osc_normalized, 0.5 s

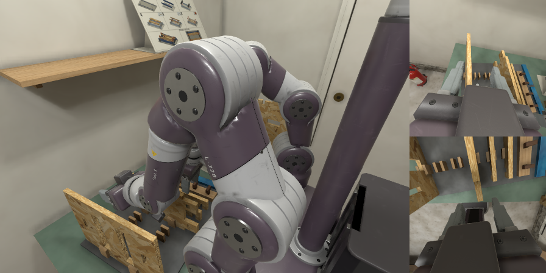R 353 -57 1113, 12 1 -99, 17 -99 1, 55. L 405 188 1259, 88 0 -47, 0 -100 1, 55. Base. Camera -45 370 1678, 52 -68 -52, -79 -61 0

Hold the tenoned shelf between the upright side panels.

[0.619, 0.087, -0.276, -0.003, 0.092, 0.005, -0.18, 0.012, 0.003, -0.005, 0.000, 0.000, 0.000, -0.18, 0.000, 0.000, 0.000]
